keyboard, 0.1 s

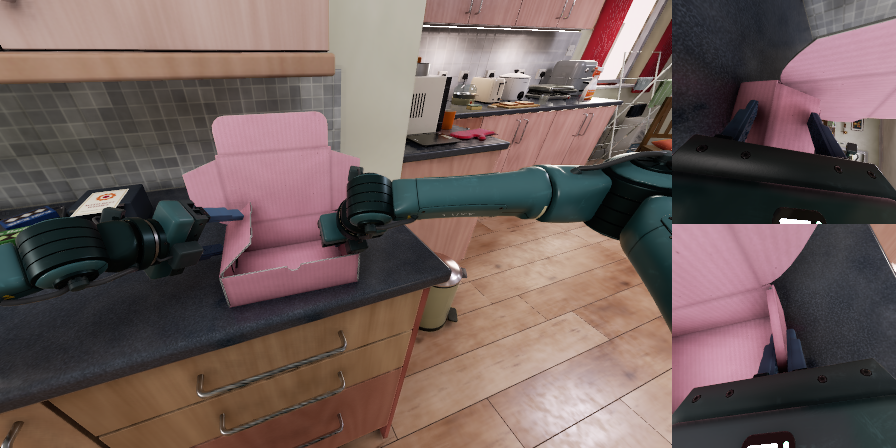R 12 327 436, -16 77 62, 96 -2 27, 9. L -198 267 379, 44 43 79, 54 -83 16, 70. Base. Camera 356, 0 55 84, 100 0 0

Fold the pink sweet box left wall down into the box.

R> x3 L> d1 f3 w1 k1 j4 x13
